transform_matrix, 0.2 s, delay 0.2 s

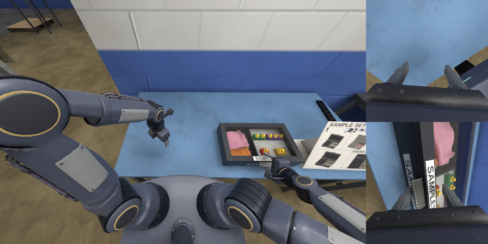R 256 -445 87, 69 0 -72, 72 -1 69, 67. L 344 113 170, 0 0 -100, -71 -70 0, 80. Base. Head 0 54. Camera 44 -1 743, 58 0 -81, 0 -100 0
right matrix: 0.007 0.720 0.694 0.256 1.000 -0.007 -0.004 -0.445 0.002 0.694 -0.720 0.087; gripper: 0.067
left matrix: 0.702 -0.712 -0.001 0.344 -0.712 -0.702 -0.005 0.113 0.003 0.004 -1.000 0.170; gripper: 0.080
base: 0.000 0.000 0.000
head: 0.000 0.949

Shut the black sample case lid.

right matrix: 0.007 0.720 0.694 0.251 1.000 -0.007 -0.003 -0.445 0.002 0.694 -0.720 0.087
left matrix: 0.702 -0.712 -0.001 0.344 -0.712 -0.702 -0.005 0.113 0.002 0.004 -1.000 0.170
head: -0.002 0.948
